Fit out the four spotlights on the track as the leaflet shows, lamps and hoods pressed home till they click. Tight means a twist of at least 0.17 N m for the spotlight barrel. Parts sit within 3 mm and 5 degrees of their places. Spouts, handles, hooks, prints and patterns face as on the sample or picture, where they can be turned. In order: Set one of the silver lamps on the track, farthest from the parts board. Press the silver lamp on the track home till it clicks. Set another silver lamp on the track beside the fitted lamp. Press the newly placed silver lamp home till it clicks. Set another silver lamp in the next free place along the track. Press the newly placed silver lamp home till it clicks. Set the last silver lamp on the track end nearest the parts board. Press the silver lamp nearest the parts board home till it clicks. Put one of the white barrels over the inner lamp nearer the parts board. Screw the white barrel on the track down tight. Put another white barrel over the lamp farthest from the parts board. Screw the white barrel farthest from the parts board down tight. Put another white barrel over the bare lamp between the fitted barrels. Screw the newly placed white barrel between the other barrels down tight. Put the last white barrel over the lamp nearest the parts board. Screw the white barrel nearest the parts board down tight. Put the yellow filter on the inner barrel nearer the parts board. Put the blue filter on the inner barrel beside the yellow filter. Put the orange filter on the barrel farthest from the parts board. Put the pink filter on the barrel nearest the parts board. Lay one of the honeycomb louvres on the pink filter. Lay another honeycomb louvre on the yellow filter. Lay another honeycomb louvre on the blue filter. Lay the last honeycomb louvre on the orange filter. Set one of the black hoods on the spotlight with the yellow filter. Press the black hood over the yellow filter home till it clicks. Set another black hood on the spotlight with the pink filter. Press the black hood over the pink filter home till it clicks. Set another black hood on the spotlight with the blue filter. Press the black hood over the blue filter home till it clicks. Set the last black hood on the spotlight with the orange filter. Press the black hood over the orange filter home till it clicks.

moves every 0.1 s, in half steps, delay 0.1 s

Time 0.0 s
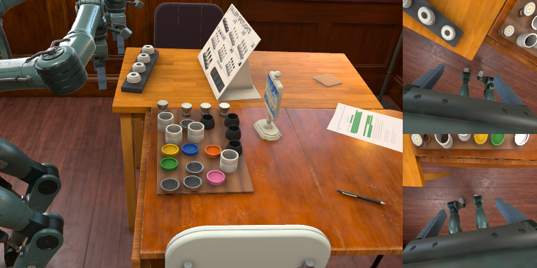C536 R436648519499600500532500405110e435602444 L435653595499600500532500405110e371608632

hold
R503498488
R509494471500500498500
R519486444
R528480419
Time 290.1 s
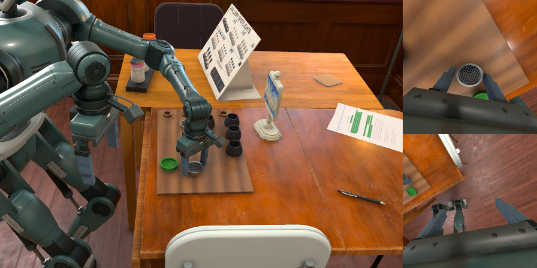C536 R461635407500600500480500402110e399608375 L509707492500600501427500432060e476644559

L498500500500500500493
hold
L500500500500500500493
hold
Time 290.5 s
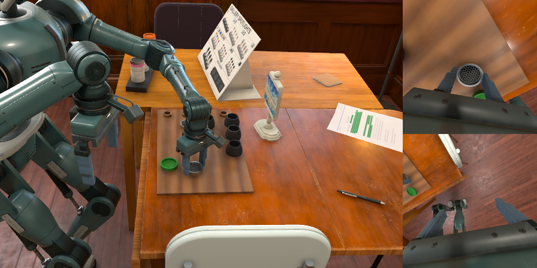C536 R461635407500600500481500402110e399608375 L508707492500600501427500432054e476644559

hold
L500496500
L500482500
L500462504498500500500
L496444516
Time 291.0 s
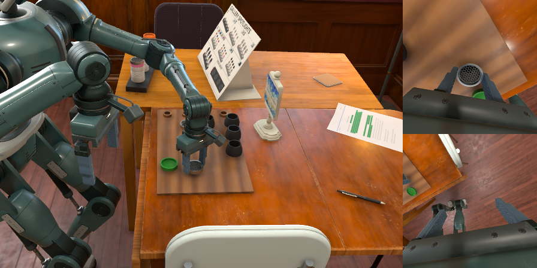C536 R461635407500600500481500402110e399608375 L508703493500600500427500432053e476642560

L489434533500504500500e507470548
L478448564500508500500e503472574
L468466589500510500500
L466480604500512502500
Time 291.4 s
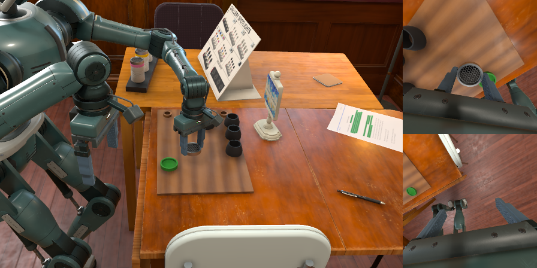C536 R461635407500600500481500402110e399608375 L504692505501600499424500435053e477637574

L464484608500512502500
L464484606500512502500
L464484608502514500500
L464484608502514500500
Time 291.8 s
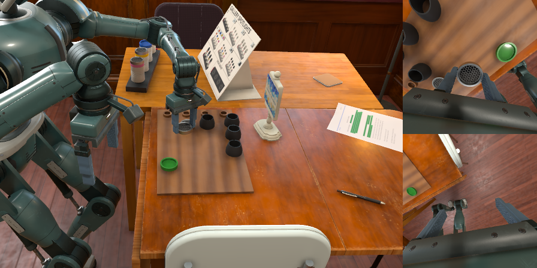C536 R461635407500600500481500402110e399608375 L497688527501600499418500443053e470636597

L464484608500512502500
L464484608500512502500e435474593
L464484606502514502500e430470585
L466482606502514500500
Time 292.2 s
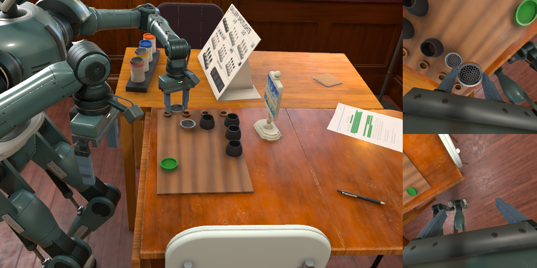C536 R461635407500600500481500402110e399608375 L489685549500600500413500451053e456631617

L466482606500512500500
L464484608500512500500
L464484608502512500500
L466484606502512500500
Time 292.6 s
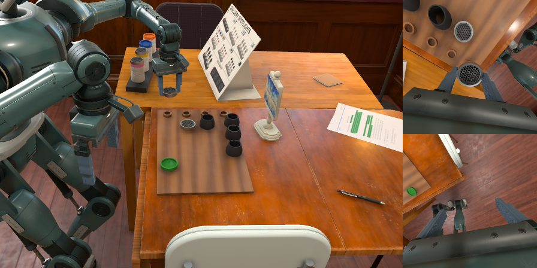C536 R461635407500600500481500402110e399608375 L482681572501600499409501459053e436625631

L466482606500512502500
L464482608500514502500
L464482608502514500500
L466484606502512500500
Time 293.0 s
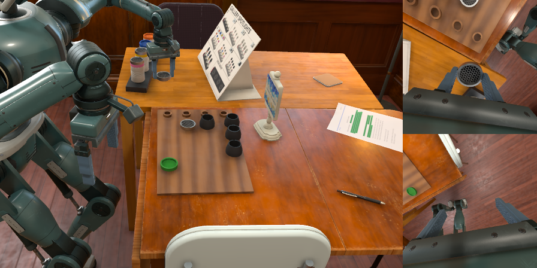C536 R461635407500600500480500402110e399608375 L474678594500600499405500468053e414618638

L466484608502512500500e406480507
L464486608502512500500
L464488608502514500500
L464492606500514502500
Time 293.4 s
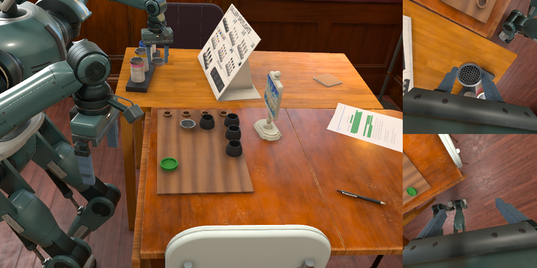C536 R461635407500600500481500402110e399608375 L467674616501600500403501476053e395613639

L464494608500514502500
L464496608502512500500e451496491
L462498608502512500500
L464502608502514500500
